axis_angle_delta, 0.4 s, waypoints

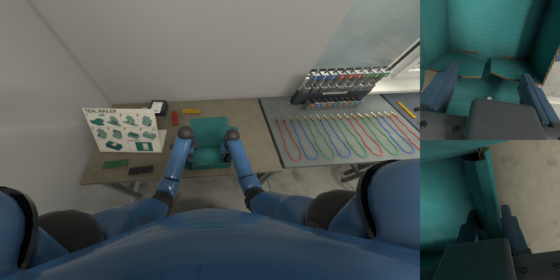R 486 -142 31, 0 2 -100, 2 -100 -2, 31. L 485 84 85, 2 0 -100, -100 4 -2, 84. Base. Camera 94 -4 858, 53 -4 -85, -7 -100 0

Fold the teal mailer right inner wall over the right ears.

right position: 0.1 -0.5 -0.8; rotation: -0.93 0.37 -0.01 0.8; gripper: 2.8
left position: 0.0 0.1 -0.9; rotation: -0.02 1.00 0.03 1.4; gripper: 8.4
base: 0.0 0.0 -0.1
